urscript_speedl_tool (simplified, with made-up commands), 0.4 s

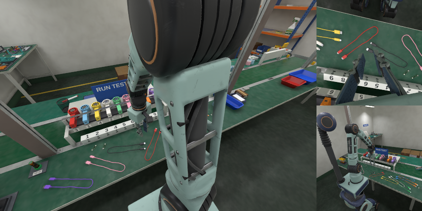R -81 529 380, 1 100 0, -62 1 -79, 27. Base. Camera 717, 0 67 74, 100 0 0

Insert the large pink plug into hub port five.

speedl(in_tool([-0.167, 0.225, 0.086, -0.01, -0.01, -0.34]), a=5)
rq_move(206)
set_base([0.000, 0.000, 0.000])
